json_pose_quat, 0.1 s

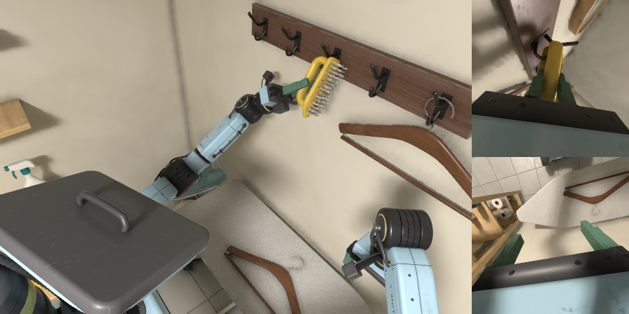R 466 -239 1379, 0 0 -100, 0 100 0, 110. L 657 168 1610, 37 -71 59, -86 -1 51, 25. Camera 53 -340 2048, 43 60 -67, 80 -60 -2
{"right": {"position": [0.466, -0.239, 1.379], "rotation": [0.000, 0.000, 1.000, 0.000], "gripper": 0.110}, "left": {"position": [0.657, 0.168, 1.610], "rotation": [0.696, 0.441, -0.089, 0.559], "gripper": 0.025}}

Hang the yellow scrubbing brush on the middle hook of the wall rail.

{"left": {"position": [0.666, 0.168, 1.604], "rotation": [0.696, 0.442, -0.088, 0.559], "gripper": 0.000}}
